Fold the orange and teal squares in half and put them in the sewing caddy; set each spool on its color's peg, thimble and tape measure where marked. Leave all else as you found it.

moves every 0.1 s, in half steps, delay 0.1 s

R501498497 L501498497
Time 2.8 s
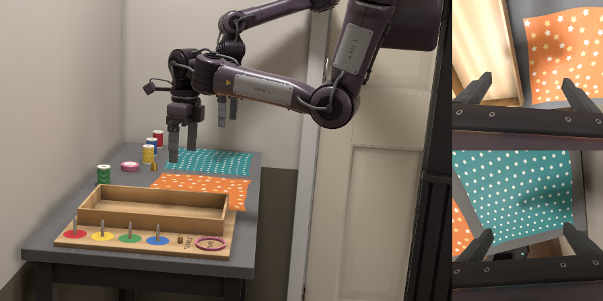C514 R509598711500600500530500595110e575500727 L480597607500600500530500595110e560553567

E490502
E467507
E442513
E432515
E444512
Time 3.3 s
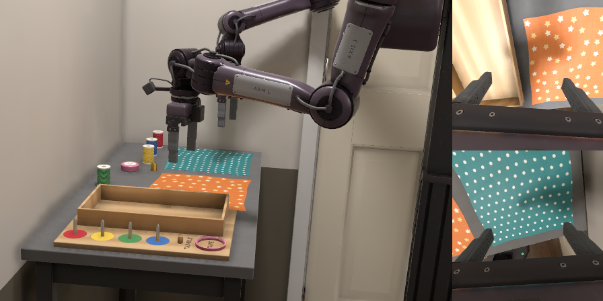C514 R509598711500600500530500595110e575500727 L480597607500600500530500595110e560553567

R503498497
hold
hold
hold
hold
hold
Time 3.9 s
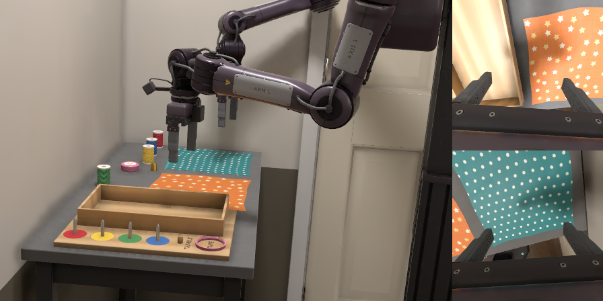C514 R509598711500600500530500595110e575500727 L480597607500600500530500595110e560553567

hold
B504501505
B513504517
B524507530
B531510539
B531510540
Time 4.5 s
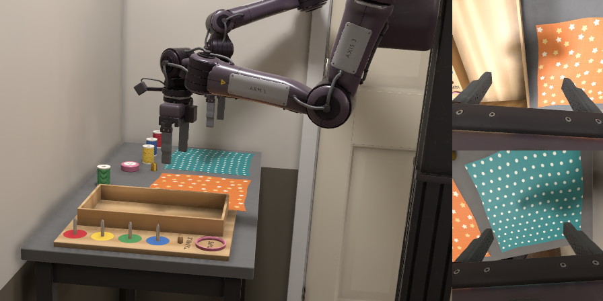C514 R496598705500600500524500597110e563500725 L474596600500600500524500597110e556553565

B525508532
B513504517
hold
hold
hold
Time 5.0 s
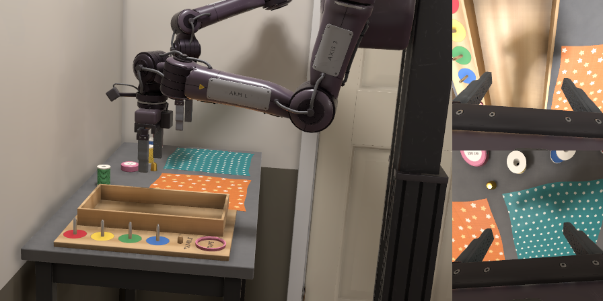C514 R478598695501600500516500599110e541500721 L464597588500600500516500599110e550553560

hold
L489506496
hold
hold
hold
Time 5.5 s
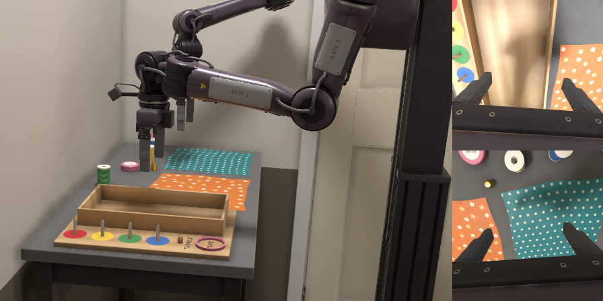C514 R478599695501600500516500599110e541500721 L464597589500600500516500599110e549553560

hold
hold
R499500496
R495502488498496501500
R495506478498488504500
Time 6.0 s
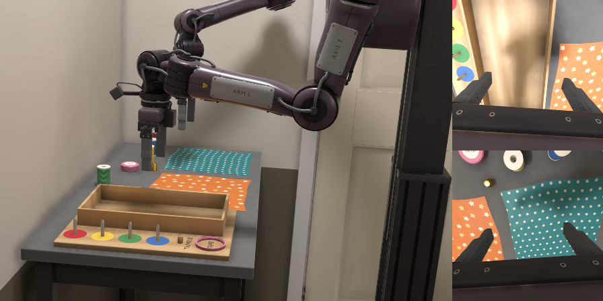C514 R478598695500600500516500599110e541500721 L465597589500600500516500599110e550553560

R493510464498480507500e498518491
R490512451496474511500e498526488
R487516438496468514500e497528487
R482516423496462517500e499536483
R480516412496458520500e499540480
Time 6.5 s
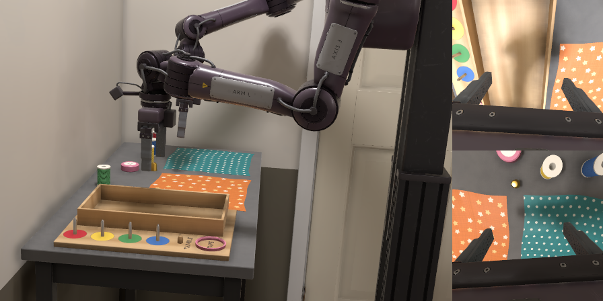C514 R475602683492600495492504600110e541505719 L465597589500600500516500599110e550553560

R481514403494456524500e503542479
R481510395494454526500e507548478
R482502392496454529500e512554474
R483494391498456531500e516556473
R484486395500458534500e522558471
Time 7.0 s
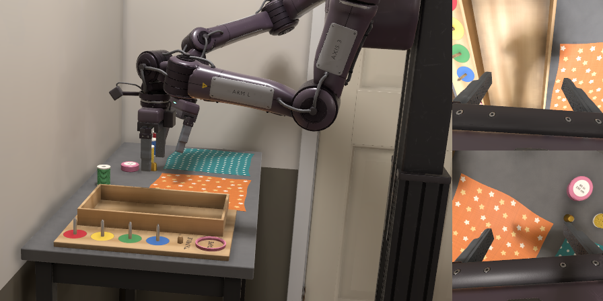C514 R469605655473595483450501587110e543517714 L465597589500600500516500599110e550553560

R485480402503462534500e528560468
R489474413504466533500e534560466
R492468428509472532500e540558466
R494466447512478529500e544554465 L502498499
R497466466514484525500e550552463
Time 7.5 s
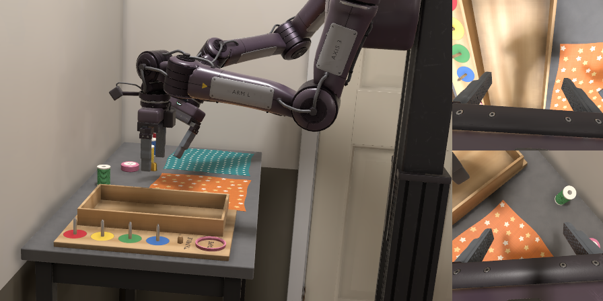C514 R465599632452584476428478566110e552533705 L465597589500600500516500599110e549553560

R501470486518488521500e554548462
R508476503521492516500e555542463
R514480520521496509500e557538465
R519488531521498503500e558534464
R527494540521498497500e557528465
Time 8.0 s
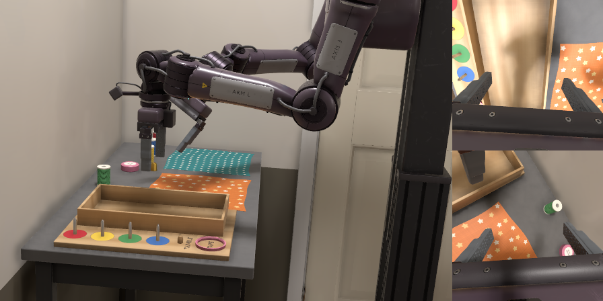C514 R467592632443581486428458555110e567546695 L465597589500600500516500599110e549553560

R535500547520500493500e555522466
R540506550519500492500e553516470
R543510550517500489500e548512473
R543510547515500487500e542510475
R543510542514500486500e535506476
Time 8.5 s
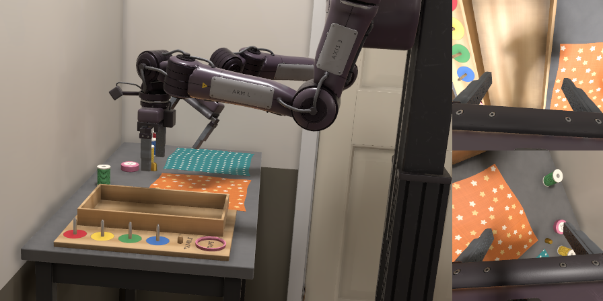C514 R476593645450586500424456547110e583551687 L465597589500600500516500599110e549553560

R541510536510500487500e530504480
R535508528508498488500e524502485
R528506524505498490500
R521504516503500495500
R511502507503500497500
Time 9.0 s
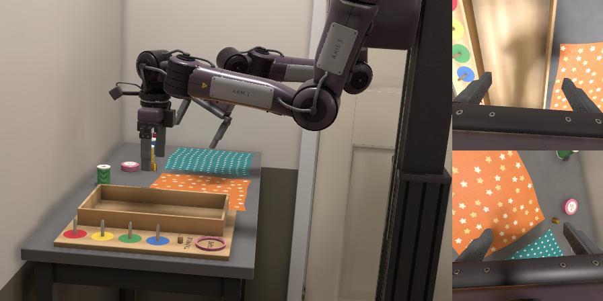C514 R486596654460591505418461543110e593552682 L465597589500600500516500599110e549553560

R504500502
hold
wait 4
R503498497
hold
hold
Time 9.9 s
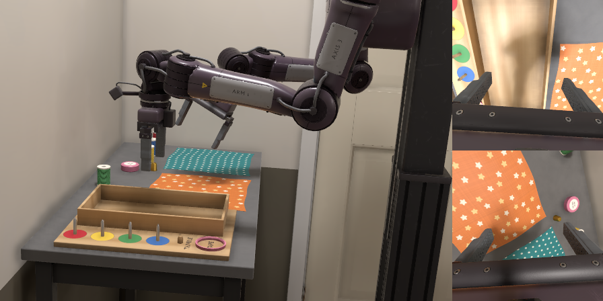C514 R487596654460592507418461542110e593552683 L465597589500600500516500599110e549553560

R503500503500498497460 L508500503502510509460
R504502505501496492460 L515502511504524517460
R508504509502490487460 L524506519504540520460
R509508513503486485500 L533508527504556520500
R510512518502484480460 L539508533500566513500
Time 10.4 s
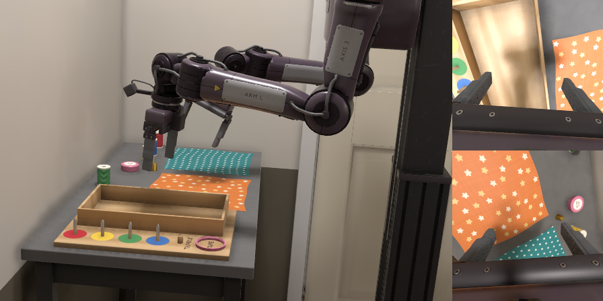C514 R487597656466594506413467537095e593553678 L468598592488599504538501592106e555555557

R511512519500484479460 L540510537494572505460
R511512519500484479467 L539510540490572495460
R510510515500486482500 L533510532490560488469
R506504510501492489500 L518504519494534492500
Le501500502
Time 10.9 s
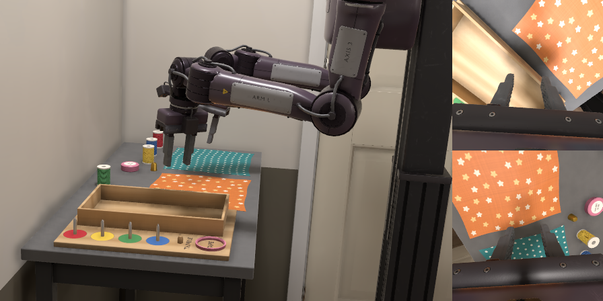C514 R490600661484599502404484525041e588555663 L478601601492600505584504554039e559555559

hold
Le503502492
R504502502500496497500 L511500509497518497500
R509508511500490487500 L528506526491552489500e490498513
R511510517499486483500 L537510540490570488500
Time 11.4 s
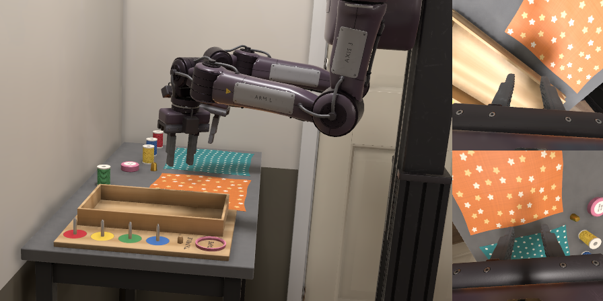C514 R490601661487599502403486522041e588556663 L480601603495600504591503542039e560555558

R511510517499484483500 L535510538493570495500
R512508511498488486500 L530506529499556498500
R510504505499492490500 L523504517500538500500
R507502505499496493500 L513502510500522500500
L507500502500510500500
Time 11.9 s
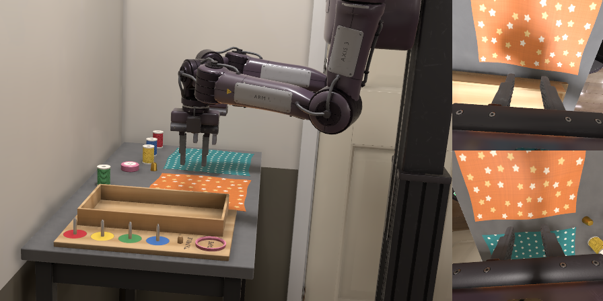C514 R493603665500600500401500511041e582555658 L487603611500600500600500492039e559555561

L503500500
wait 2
L502498499
hold
L503496497
hold
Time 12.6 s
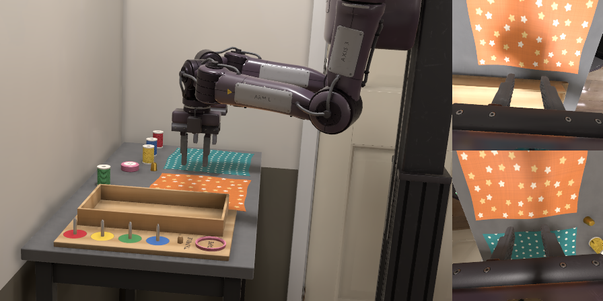C514 R493603665501600500401501511041e581555657 L487603612500600500599500490039e559555561

hold
hold
R504522499 L503522497
R506548498 L505548496
R509570498 L503570495
R509582498 L505582496501502502500
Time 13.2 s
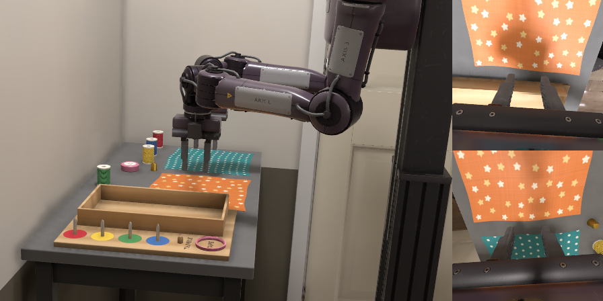C514 R493608665501600500401501511041e582556659 L488608611500600500599500490039e559555559

R509574498 L505574496
R504558499 L503558497
R503538500 L502538499
R502522499 L503524497
R502508499
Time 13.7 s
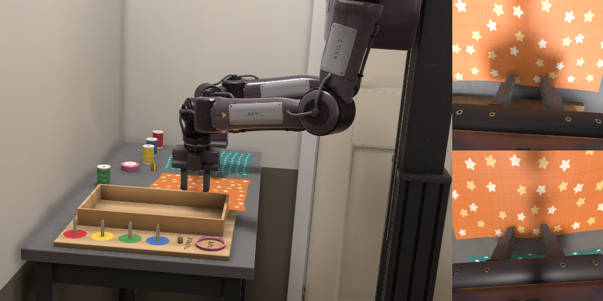C514 R495626665501600500401501511041e582556665 L488626611500600500599500489039e553555552

R502502499 L502502499
hold
hold
R502500499500502500490 L502498499500500500490
L502500499
R502502499 L502502499
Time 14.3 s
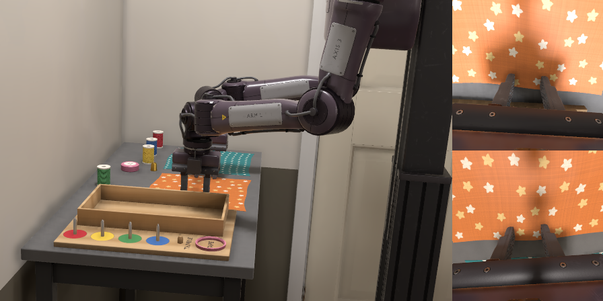C514 R494628665501600500401501512041e582556666 L489628610500600500599500489039e553555552

R503504500 L502504499
hold
R504504499
R504504499500500500490 L502504499500500500492
hold
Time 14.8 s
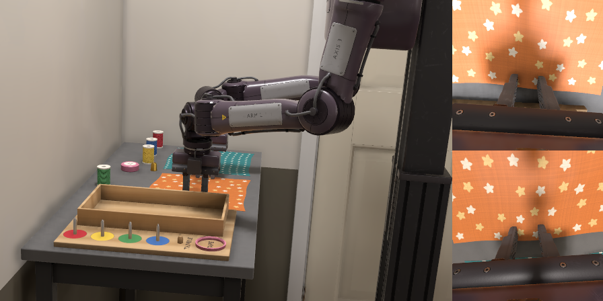C514 R494628665500600500401500512031e582555666 L489628610500600500599500489030e553554552

hold
hold
R503504500500500500492 L502502499500500500490
hold
L502504499
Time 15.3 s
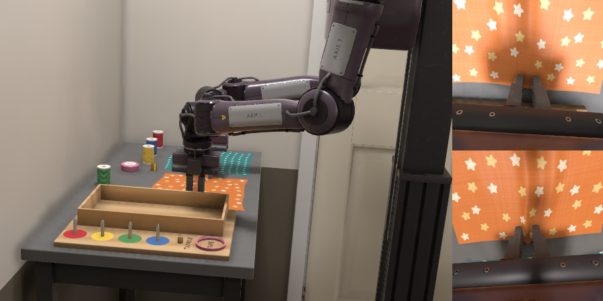C514 R495628665500600500401500512015e582556666 L489628610500600500599500489013e553555552

hold
R502504499500500500493 L502504499500500500494
hold
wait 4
R501500502 L502500499
R501498502499500498495 L502496499500500500495
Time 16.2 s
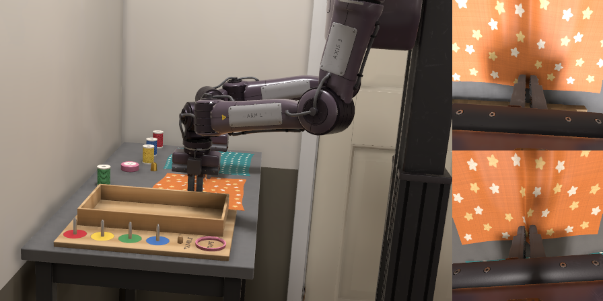C514 R495628665500600500401500512006e582555666 L489628610500600500599500489005e553555552

hold
R502498499
hold
hold
hold
hold
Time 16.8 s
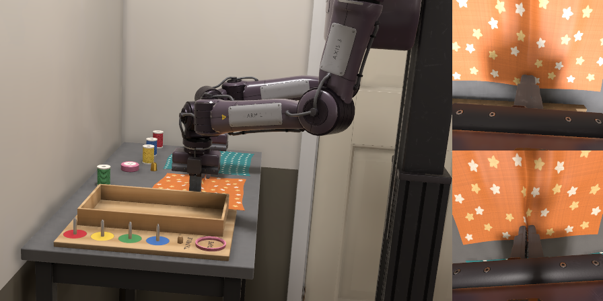C514 R495628665501600499401501512002e582556665 L489627610500600500599500489000e553555552

hold
L502490499
L502482499500500500540
L503484500500500500540
L503490500500500500540
L500496500500500500540
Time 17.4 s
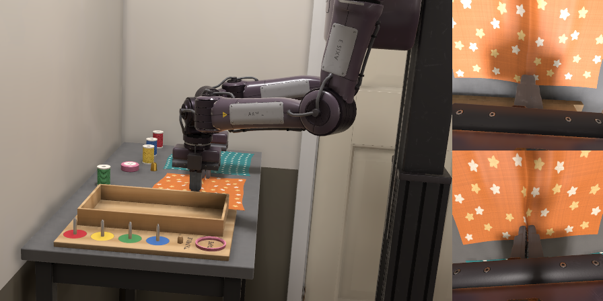C514 R495628665501600499401501512002e582556665 L489625610500600500599500489000e554555553

L500500500500500500540
L502506499500500500528
L502512499
L502514499
L502512499
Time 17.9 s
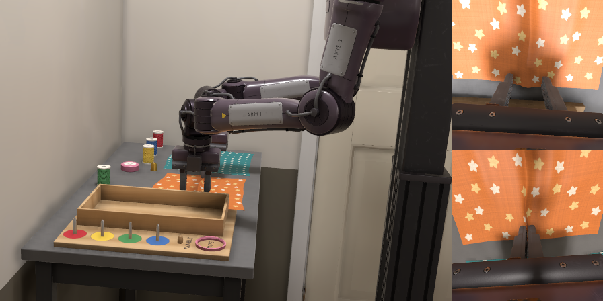C514 R495628665501600499401501512002e582556665 L488626610500600500599500489043e553555553

L502506499
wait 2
L502500499500500500490
L502504499
hold
L502504499
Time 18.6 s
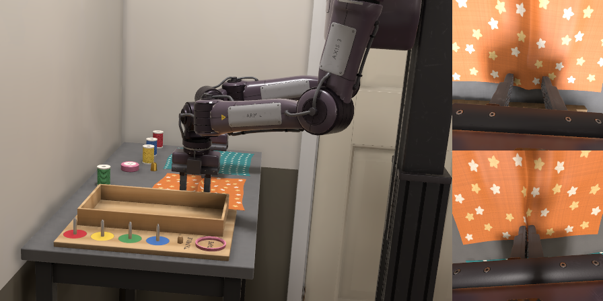C514 R495628665501600499401501512002e582556665 L489628610500600500599500489043e553554552

L502506499
hold
hold
hold
L503506497500500500490
hold
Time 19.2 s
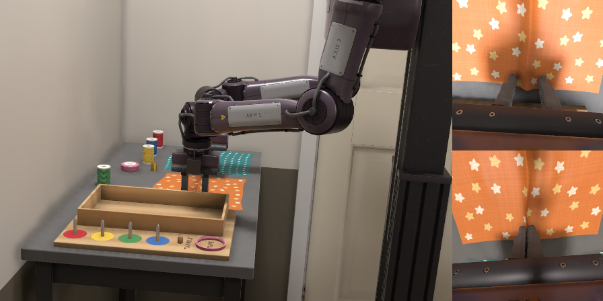C514 R495628665501600499401501512002e582556665 L488628611500600500599500489028e552554552

L503504497
hold
L503506497500500500490
hold
L503506497500500500497
hold
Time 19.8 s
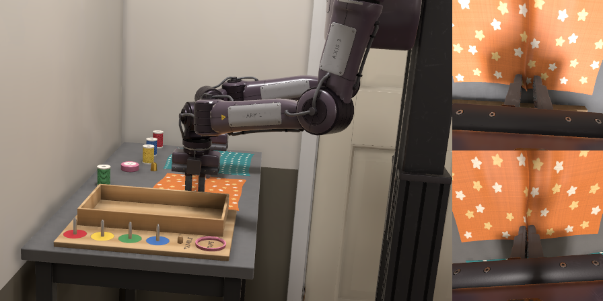C514 R495628665501600499401501512002e582556665 L488628611500600500599500489016e552554552

L503506497500500500492
hold
hold
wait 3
L503502497
L503498497
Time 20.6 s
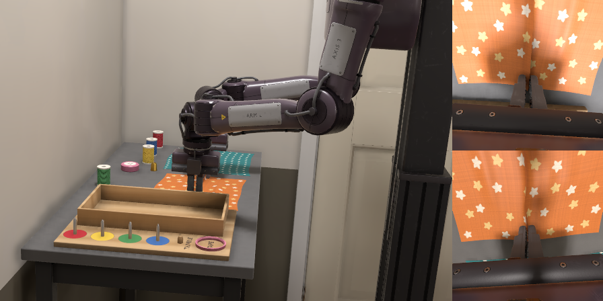C514 R495628665501600499401501512002e582556665 L488628611500600500599500489005e552554552

hold
L503498497500500500495
hold
hold
hold
hold
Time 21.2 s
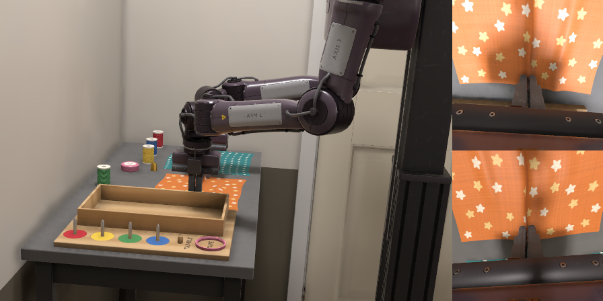C514 R495628665501600499401501512002e582556665 L489628610500600500599500489002e553555552

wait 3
R502480499501500502500 L502480499
R502458499 L502458499501500502500
R503440500501498504500 L503440500503500503500
R503424500 L503424500501500504500
R502398499503500503500 L502400499501500504500
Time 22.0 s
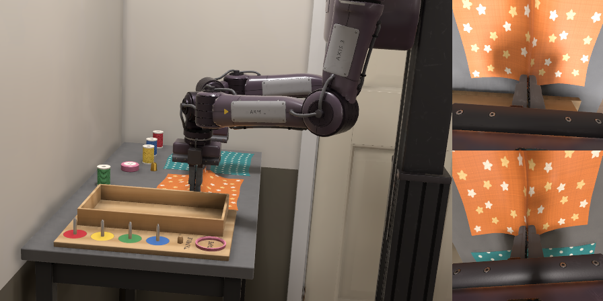C514 R494620665499600500401499511002e584556664 L488620610499600501599501489002e556555553

R500378497504500505500 L502380499501500504500
R500374500502498506500 L503374500502498506500
R497384505501492504500 L508382503504494507500e523496533
R486422514503476503500 L529422515512478511500e529500491
R473464523504462499500 L549466527520460514500
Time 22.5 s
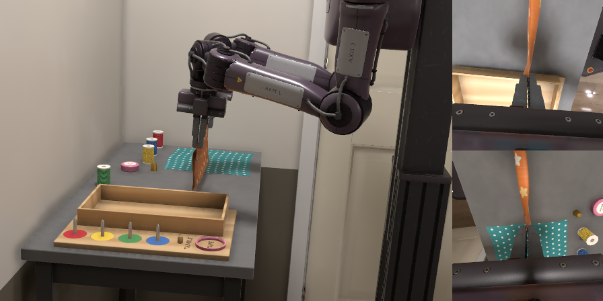C514 R494589666494600502401494509002e583555653 L489589611493600504599507491002e565555563

R468490527504456499500 L555490534526452515500
R468498524504452499500 L555498540529452512500
R468502522504450499500 L559502547527452504500
R469502519504448499500 L561502553522452495500
R469500516504448499500 L558502559519452489500
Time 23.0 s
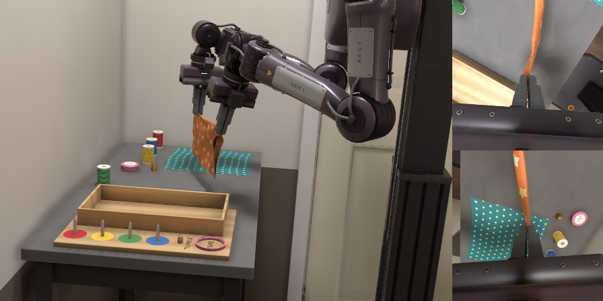C514 R486585672494600503406495467002e571554653 L503584621477596519592515535002e570555543

R471500512504448499500 L556502563515452487500
R477500507504452499500 L552502561501454483500
R481500503503458500500 L544500555487460479500
R488500502503470500500 L531498542484470482500
R496500501502482499500 L521498527487480488500
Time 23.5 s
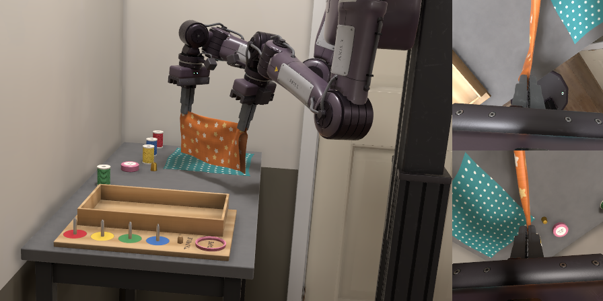C514 R478585675494600503431498428002e563552654 L517585637482597515570502572002e560555548

R499498498500492500500 L512498511
hold
L500500494502500499500
hold
hold
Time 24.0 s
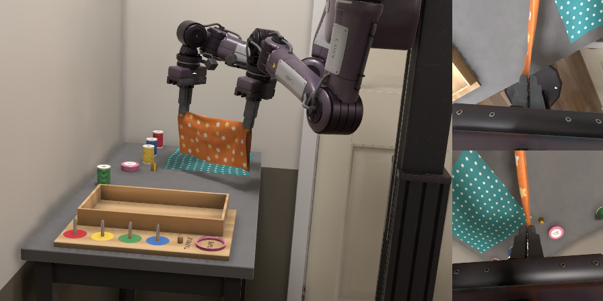C514 R477585675494600503437499422002e561552654 L520585640487599507563502578002e558555555

hold
L502498499
hold
hold
hold
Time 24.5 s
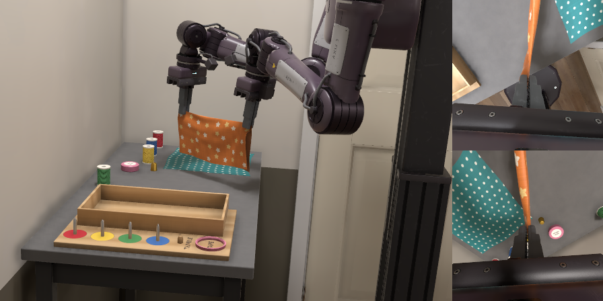C514 R477585676494600503437499423002e562552654 L520585641488599508563502578002e558555555

hold
hold
Re505504512
hold
Re507504515
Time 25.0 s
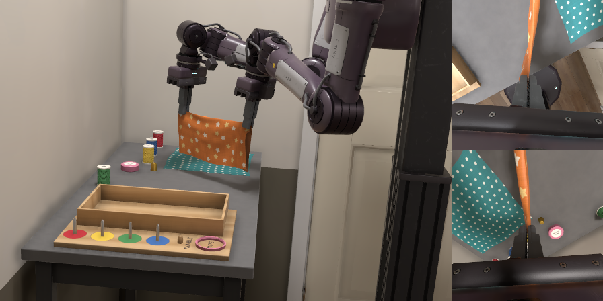C514 R477585675494600503437499423002e562552655 L519585640488599508563502578002e558555555

R502498499501498502500
R502498499
R502498496500500500500
hold
R502498499
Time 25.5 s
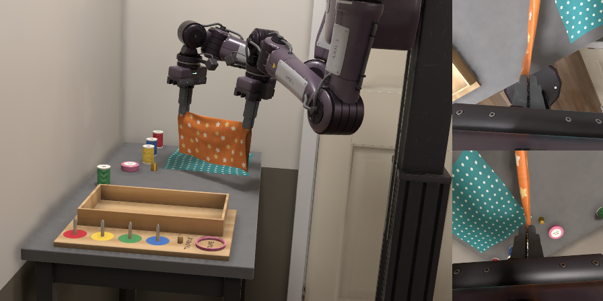C514 R477585675494600504437499422002e564553656 L520585641488599508563502578002e558555555

B500500501
B502500508
B504499520
B506499534
B508499546
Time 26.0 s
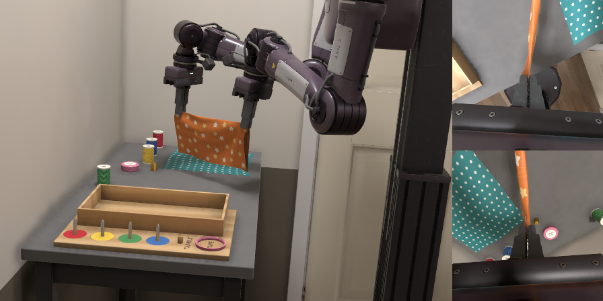C514 R473585671494600503440499420002e561553656 L517585638487599507560502580002e559555555

B510499555
B512499563
B513499570
B513498573
B513498574
